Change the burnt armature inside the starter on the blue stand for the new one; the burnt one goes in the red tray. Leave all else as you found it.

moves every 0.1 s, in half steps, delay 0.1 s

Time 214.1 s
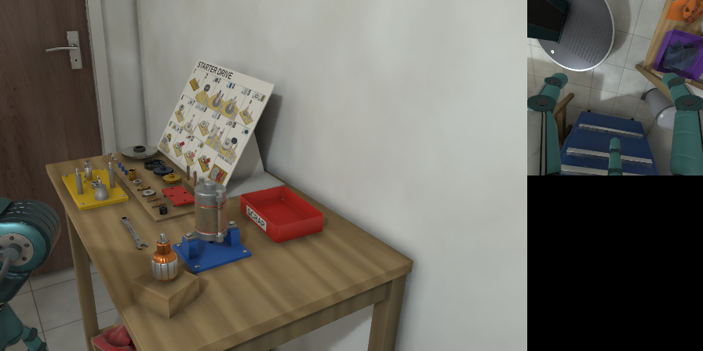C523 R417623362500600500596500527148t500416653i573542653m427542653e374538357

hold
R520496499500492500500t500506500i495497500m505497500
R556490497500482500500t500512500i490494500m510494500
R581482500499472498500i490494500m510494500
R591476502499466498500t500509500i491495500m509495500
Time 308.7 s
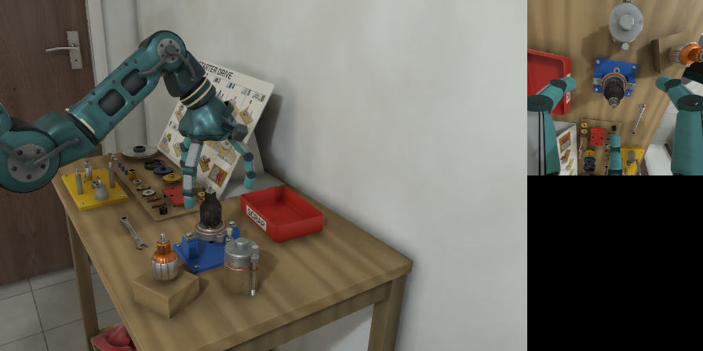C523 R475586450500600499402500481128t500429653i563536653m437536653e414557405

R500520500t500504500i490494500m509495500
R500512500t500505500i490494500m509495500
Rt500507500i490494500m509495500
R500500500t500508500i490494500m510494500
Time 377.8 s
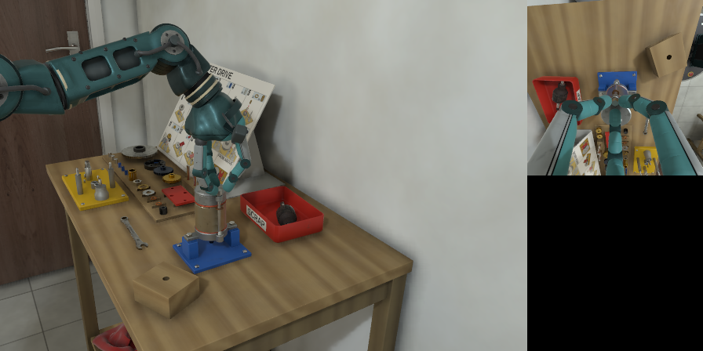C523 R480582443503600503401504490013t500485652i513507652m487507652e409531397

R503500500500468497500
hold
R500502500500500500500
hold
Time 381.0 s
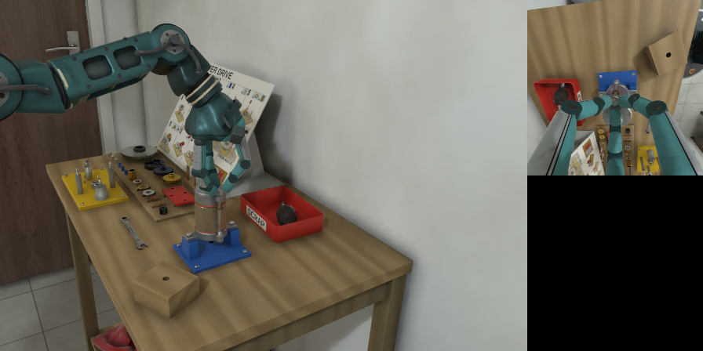C523 R479582442503600503400503494014t500485652i513508652m487508652e410531397

R503514500497462497500t500505500
R500514500501514502500t500504499i495497498m505497498
R497508500503564503500t500506497i491495495m509495495
R498504501504592502500t500509495i488493492m512493493
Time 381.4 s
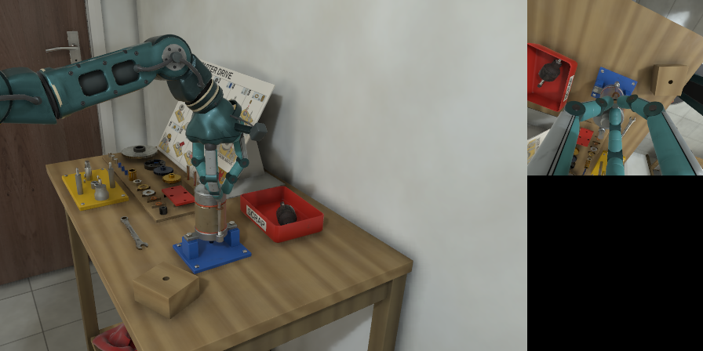C523 R480584442504600503407505463008t500488653i511506653m490506652e409532395

R500502500504602502500t500510494i487493492m512493493
R500502500505604503500m510494494
R501502502503602503500t500510495i489493493
R500502500503602503500
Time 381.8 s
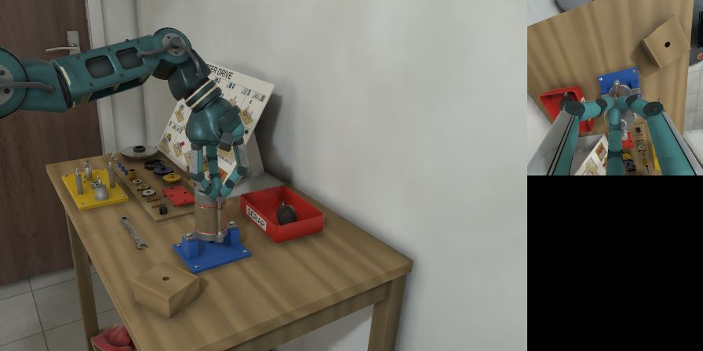C523 R480584442504600504405502531005t500489651i509505652m491505651e412529401

R500502500503602503500
R500500500504602505500
R501500502504600505500
R501500502504600505500
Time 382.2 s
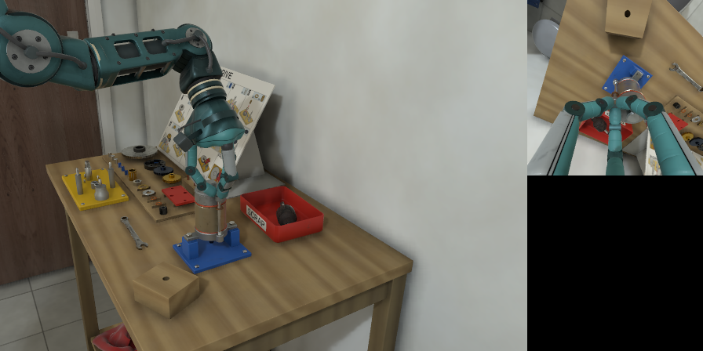C523 R480585442505600504450499587005t500489652i509505651m491505651e420520411

R501500502503600503500t500509496i490493494
R500496500504576502500t500504498i495497497m505497497
R500488500504536499500t500500499i500500501m501500500
R500486500502478496500t500499500i501500500m499500500
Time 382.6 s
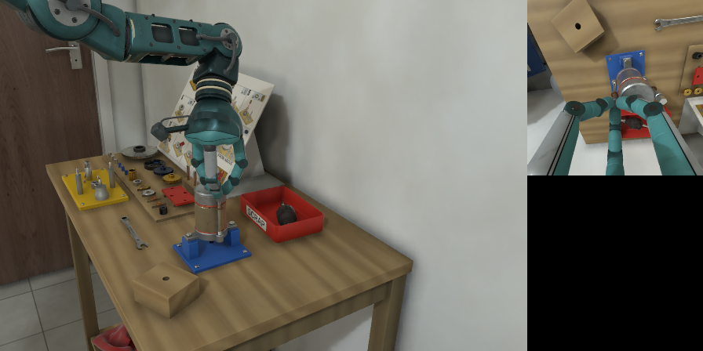C523 R480584442505600503515496599006t500489652i509505652m490506652e431507417

R500488500498424494500t500499500i501501500m498501500
R497496500495390494500t500498500i501501499
R499500498492380496500i502501500m497502500
R500502500490378498500t500498500i502501500
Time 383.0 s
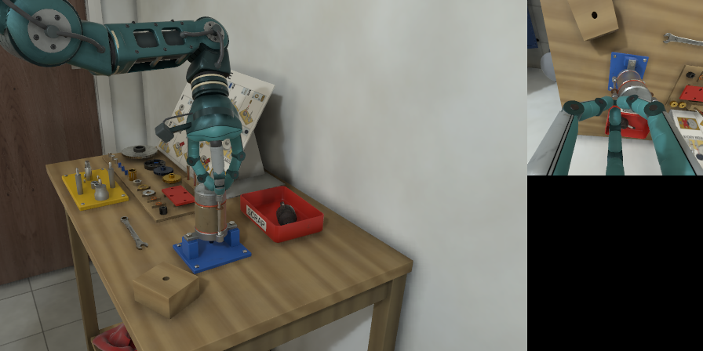C523 R480582443506600505462497593009t500487652i511506652m489506652e420520410

R502502499490378498500t500498501i502501501m498501501
R500502497492378496500
R499500496495380497500
R499500498496382495500i501501500
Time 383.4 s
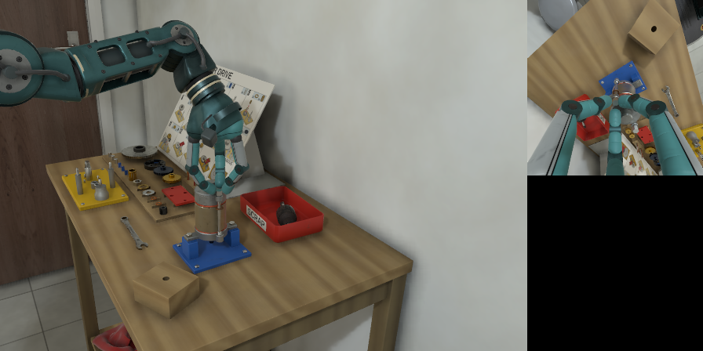C523 R480583443504600503408502540014t500485652i513507652m487508652e413527403

R499500498496386495500
R502504499496410495500t500505500i496498500m505497500
R503512500499452498500t500503499i496498499m504498498
R500514500500504500500t500502500i499500500m502499500
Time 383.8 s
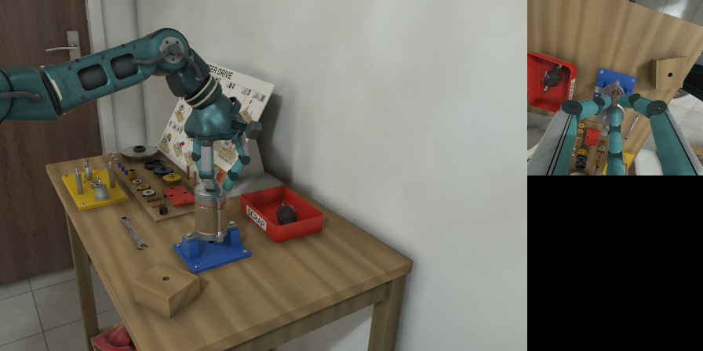C523 R480583442504600503407505464013t500485653i513508652m487507653e409532395

R497510500503554503500t500501500i499500500m501499500
R498504501504586502500t500505498i494497497m506496497
R500502500504600502500t500510495i489494494m510494494
R501504502503604503500t500512494i487492492m512493493
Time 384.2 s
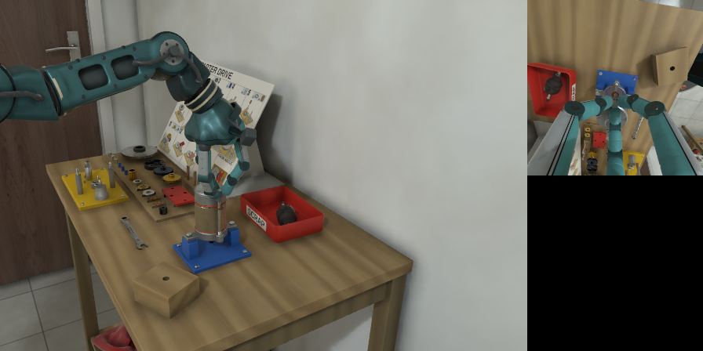C523 R479584442504600504400504499007t500487653i510506652m491505652e410530399

R503502500503604503500i488493493
R502500499503602503500
R500502500503602503500
R502502499503602503500
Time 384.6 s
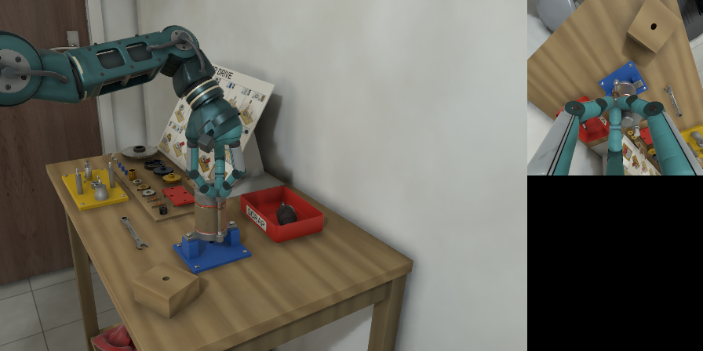C523 R480584443504600504426501567005t500488652i509505651m491505651e417523408

R502500499504600505500
R502500499504600505500
R500502500504602505500
R500498500504584502500t500506497i494496497m507496496
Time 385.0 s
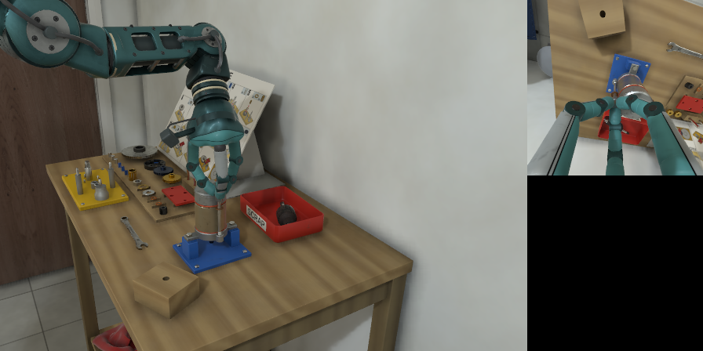C523 R480584442504600504481497598005t500489652i509505651m491505652e426514414

R502490499503544497500t500501500i499500500m501500500
R500486500502490496500t500499500i501500500m499500500
R500488500499432496500t500499500i501500499m498501500
R497494500496394495500t500498499i501501499m497502500
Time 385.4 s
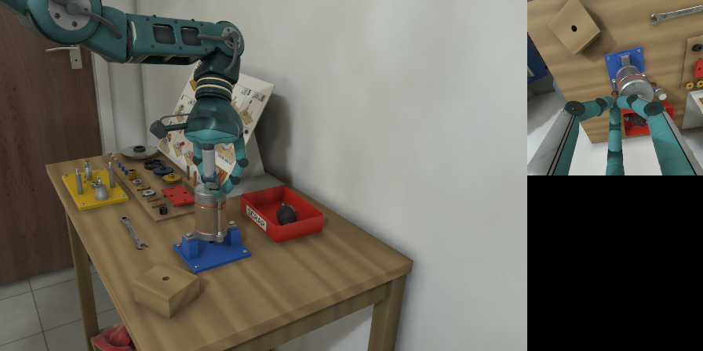C523 R480583442506600504514495599007t500488652i511506652m491505652e430510416

R497500500492382496500
R500500500490380495500t500498500i502501501m498501500
R502502499492378496500t500498501i502501501m498501501
R500502497493378498500
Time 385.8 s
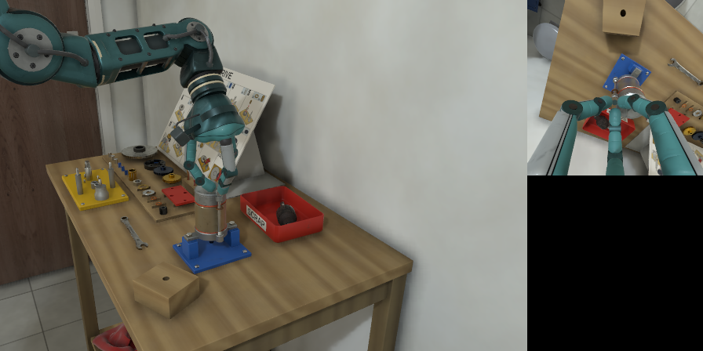C523 R480582443505600504430500571012t500486652i512507652m488507652e415525406

R500500497493378498500
R499500498495382497500
R499500498496386495500
R500500500498402494500
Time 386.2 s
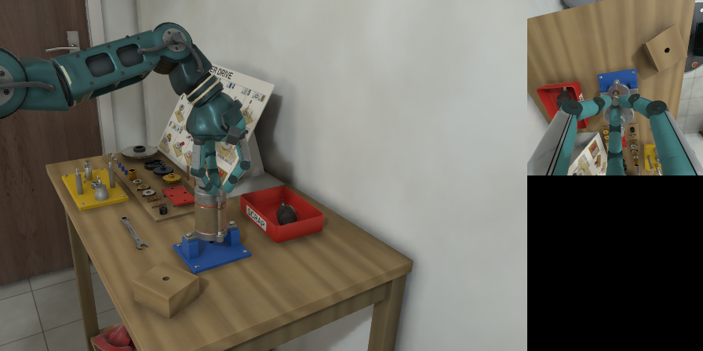C523 R480582442503600503400503502014t500485653i513507652m487508653e410530399

R503500500499444496500
R502500499499480498500
hold
hold
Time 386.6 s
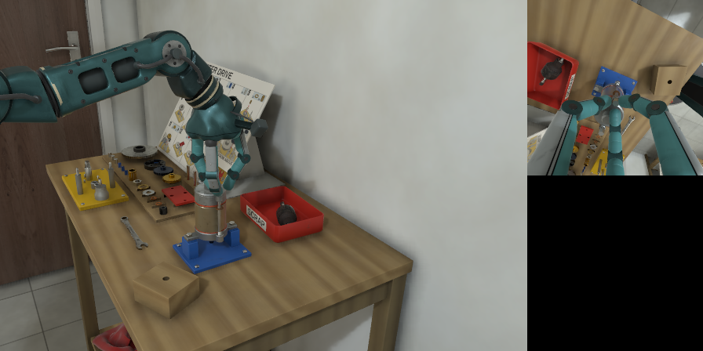C523 R480582443504600503410505458014t500485653i513507652m487508653e409532394

hold
hold
R500500497
R500502497
hold
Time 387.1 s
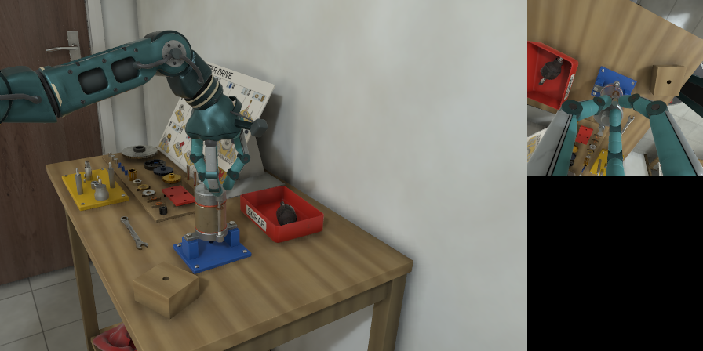C523 R480582442504600503410505458014t500485653i513507652m487508653e409532394

hold
hold
R500508500t500504500i497498501m504498500
R500514500500506500500t500505500
R499512498501540502500t500501499i499500499m502499499
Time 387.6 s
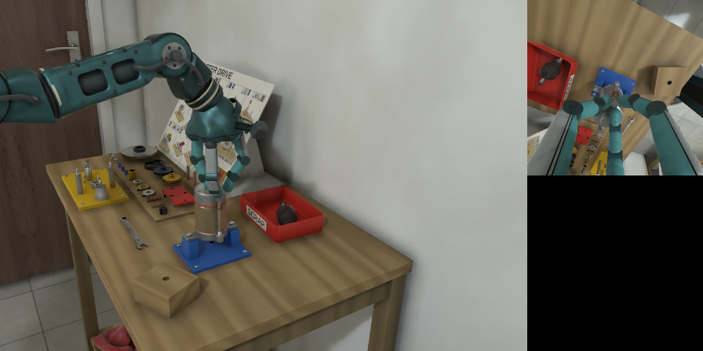C523 R480584442504600503409505459009t500487653i511507653m489506653e409532394

R499506498503578503500t500504498i495497497m505497497
R500504500505598503500t500508496i491495495m509495495
R503504500504602502500t500513494i487493493m512493493
R503502500503602503500i489494493
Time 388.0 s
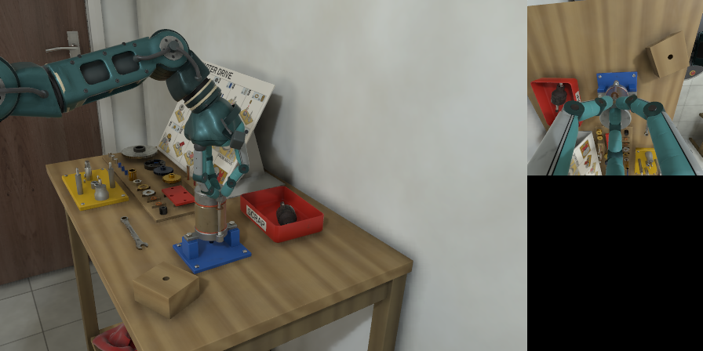C523 R479584442504600504401503511006t500487652i509505651m490506652e410531398

R503502500503602503500
R502502499503602503500t500510495
R502502499503602503500
R502502499503602503500
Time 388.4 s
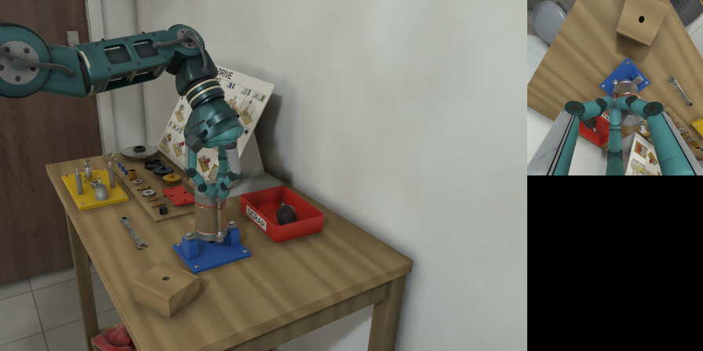C523 R479585442505600504434500575005t500488652i508505651m490506651e416524407

R503502497504602505500
R503500497504602505500
R503498497504596505500t500507496i492495495m509494495
R502492496504562502500t500502499i497498499m503498499
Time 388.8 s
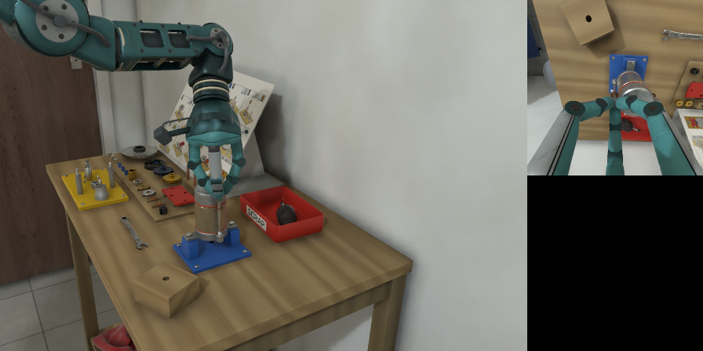C523 R480585442505600504500496600005t500489652i509505651m490506652e427512415

R502486496503516497500t500499500i501500500m499500500
R500486497500456494500t500498500m499501500
R499492498496408495500t500497500i500500499m498501500
R496500498492384496500
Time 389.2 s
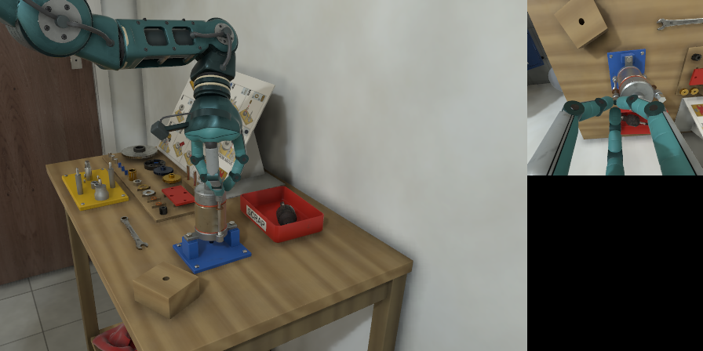C523 R480582442507600505496495600007t500487652i510506651m490506652e428512414

R498500501492378496500i502501500m498501500
R500502503490378498500t500499500i503502501m498501500
R498502501492380499500t500499501m498501501
R499500498493378498500
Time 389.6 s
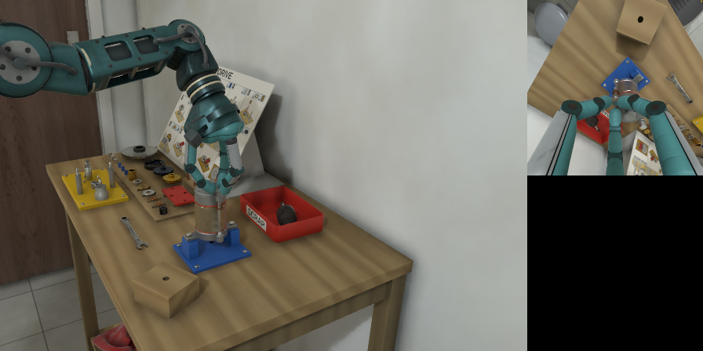C523 R480583443504600503415501552013t500485652i512507651m487507652e414526405

R500500497496378495500i501501501
R499500498496384495500
R500500497496390495500t500502500i500500501m502499500
R502506499497424497500t500505500i496498500m505497500
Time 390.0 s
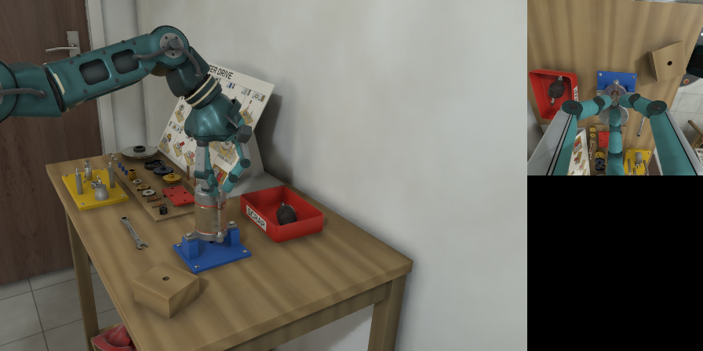C523 R479582442503600503404504471014t500485653i513508653m487508653e409532395

R503514500
R500514500501526502500t500504499i495497498m504497498
R499508498503572503500t500507496i492495495m509495494
R499506498503596503500t500511494i488493493m513493492
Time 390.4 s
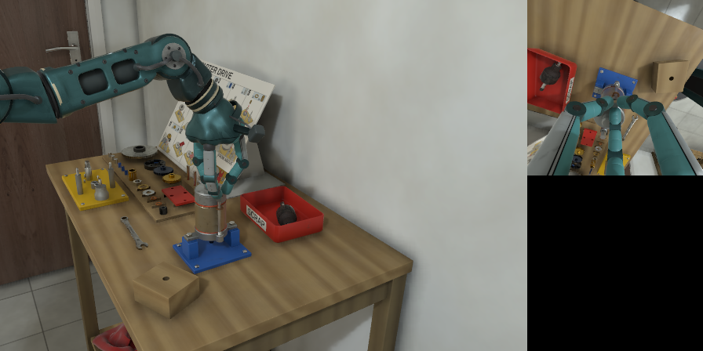C523 R480584442503600504402504479006t500488653i510506652m490506652e409532396

R500504497503604503500i488493493
R500502497503604503500
R500502497503602503500
R500502497503602503500
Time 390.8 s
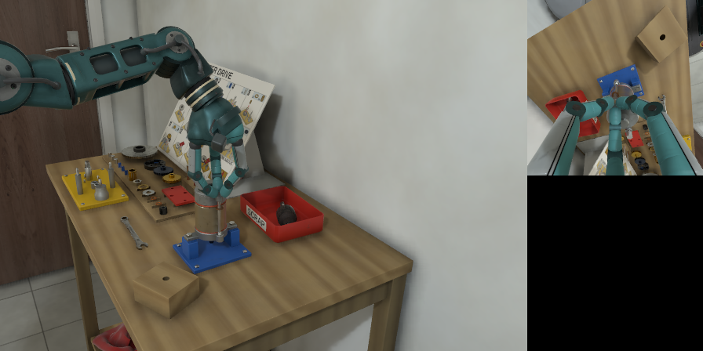C523 R480584442504600504410502543005t500489652i509505651m491505652e412528402

R500502497503602503500
R502502499503602503500
R502502499504602505500
R502502499504602505500
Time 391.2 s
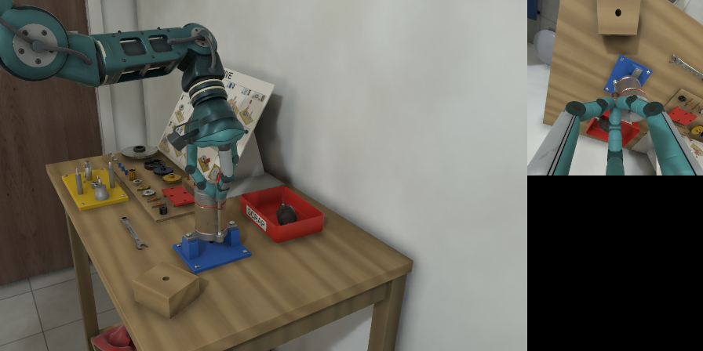C523 R480584442505600504462498593005t500489652i509505651m491505652e421519411

R502502499504598505500t500509496i491494495m511493494
R500496497504568502500t500504498i496498498m505497498
R500488497503526497500t500499500i501500500m499500500
R500488497502466496500
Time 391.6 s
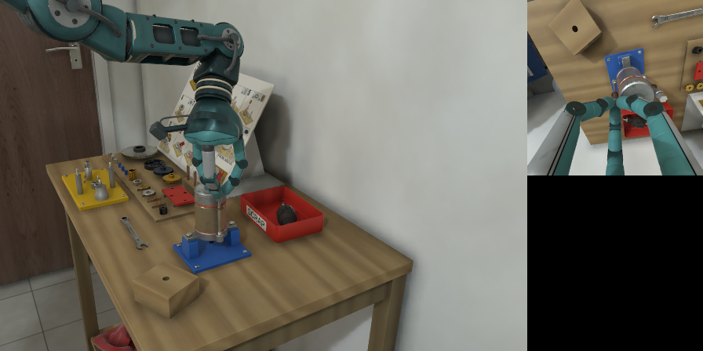C523 R480584442506600504518495598006t500489652i510506652m490506652e431508416

R500490500498414494500t500497500i501500499m498501499
R497498500493386495500t500497500i502501500m497502500
R497500503492378496500t500497500
R500500503490378498500m498501501
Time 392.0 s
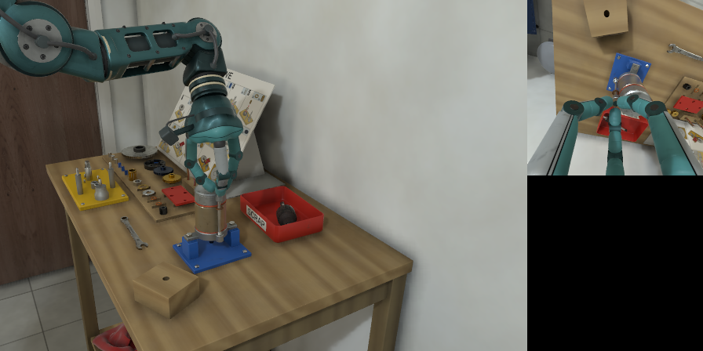C523 R480583442505600505448499586011t500486652i512507652m488507652e419521410

R501500502492380496500t500498501i502501501
R500502497493380498500
R499500496495380497500
R499500498496382495500m499500500
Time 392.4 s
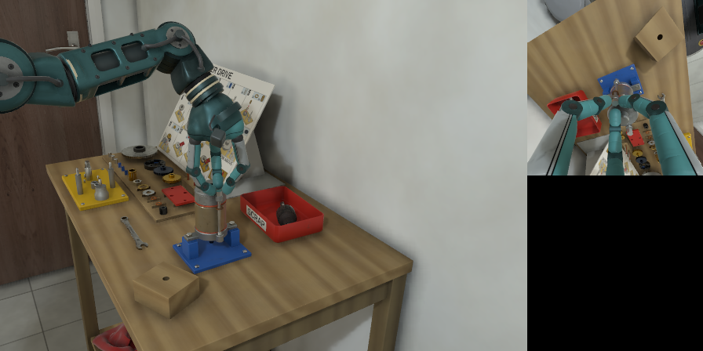C523 R480583442503600503403502526014t500484653i513508652m487508653e412528402

R500500500496386495500
R503500500496418495500
R504500499500462497500
R502500499500490500500
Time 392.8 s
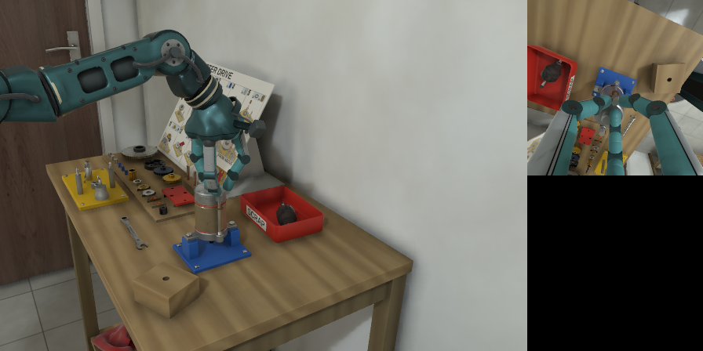C523 R480582442504600503409505459015t500484653i513508652m486508652e409532394

hold
Rt500501500m501500500
R499506498t500506500i496498500m504497500
R499514498
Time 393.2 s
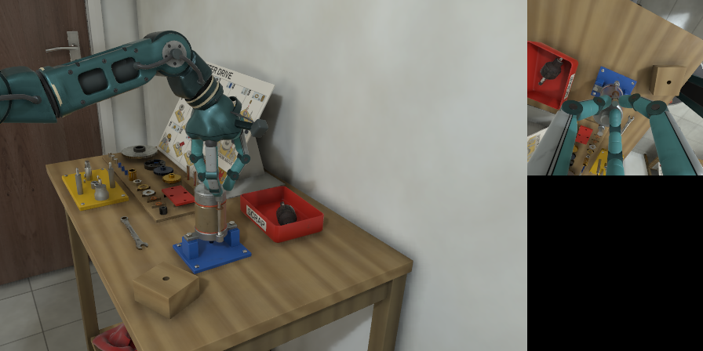C523 R480583442504600503410505458013t500486653i513507653m487507653e409532394

R499514498501526502500t500502499i497499499m502499499
R499508498503564503500t500505497i493496496m507496496
R499506498503592503500t500509495i490494494m511494494
R500504500503600503500t500512494i488493493m512493493
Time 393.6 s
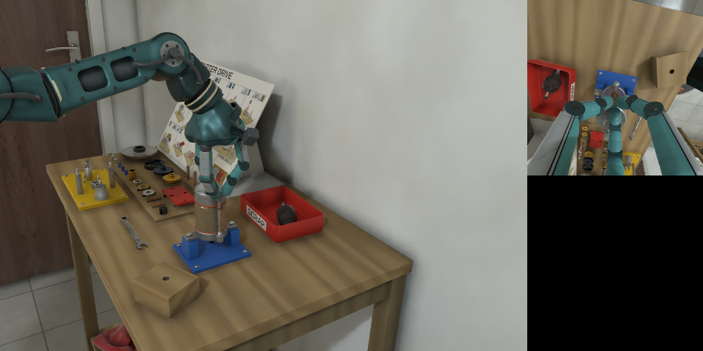C523 R480584442504600504401504486007t500488653i509505651m490506652e409532395

R500502500503602503500
R502502499503602503500i490494494
R502502499503602503500i490494494
R502502499503602503500
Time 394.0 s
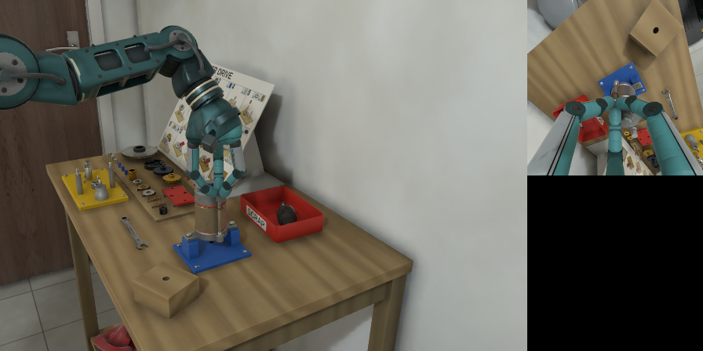C523 R480584442504600504422501563005t500489652i508505651m490506651e415525406

R502502499503602503500
R502502499504602505500
R503502497504602505500
R503500497504600505500m511493494
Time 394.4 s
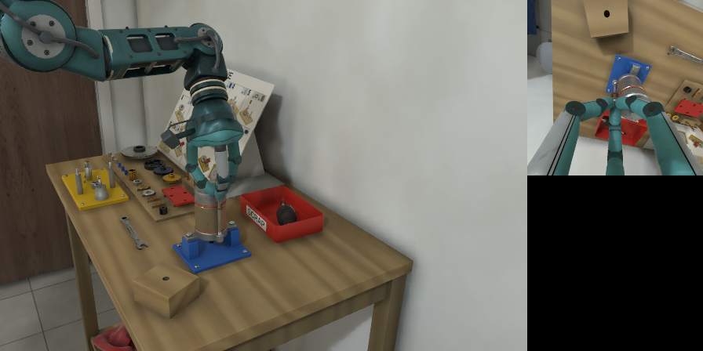C523 R480585442505600503485497599005t500489652i509505651m490506651e426514414

R503496497504576502500t500504498i495497497m505497497
R502488496504536499500t500499500i499500500m500500501
R500482497503500497500i501500500m499501500
R499482498503474497500t500497500m498501500
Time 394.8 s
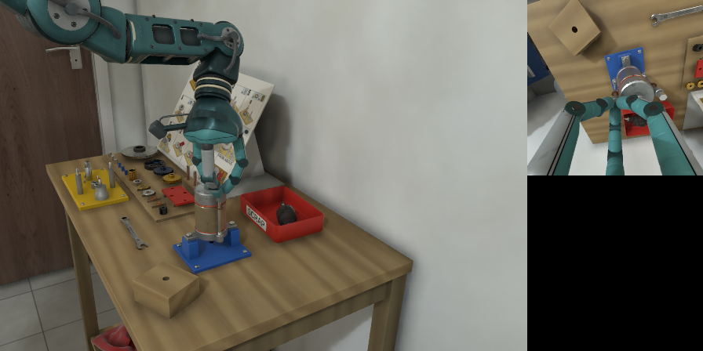C523 R480583442506600503518495598005t500489652i510505652m491505652e431509416

R495486504500452497500t500496500i502501500m497502500
R493488511497434497500i503502500
R488492520496418498500t500498501i503502501m498501501
R485498529495406497500
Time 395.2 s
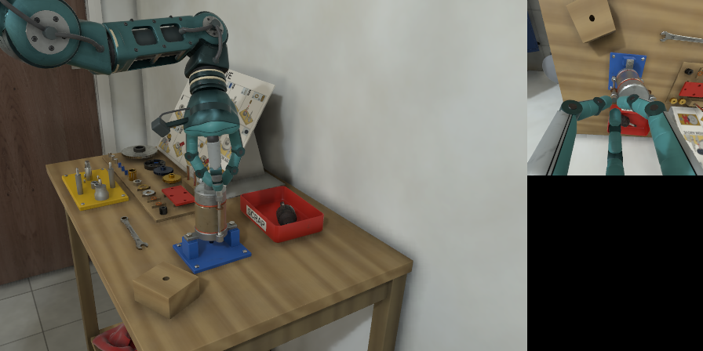C523 R479580444506600506472496596012t500485652i512507651m488507652e422518412

R480500532495396497500i502501501m499501501
R479500531495394497500
R478500529493394495500
R479500531495396494500
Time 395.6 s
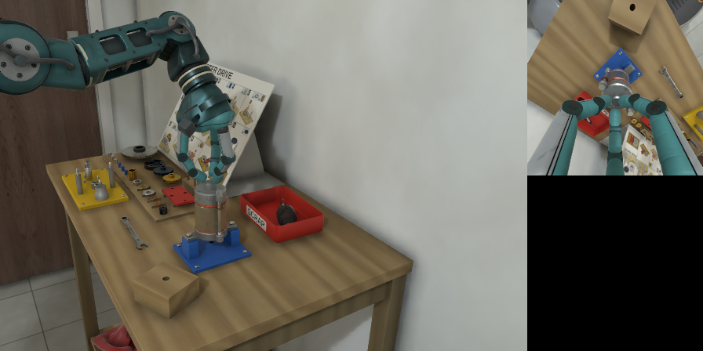C523 R474580451504600505414501550014t500485653i513508652m487508653e412526408

R482500528496402495500
R484500524496410498500
R487502519496420498500
R492506512497430497500
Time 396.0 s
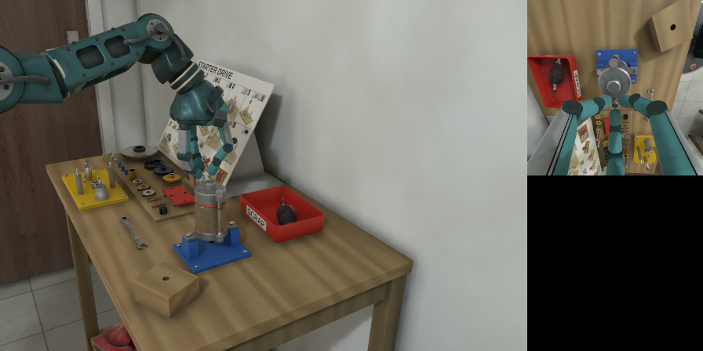C523 R471580455503600504400504493014t500485653i513508652m487508653e408529404

R497506505497442497500
R498506501499450498500
R501506502499462498500
R500506500499472498500
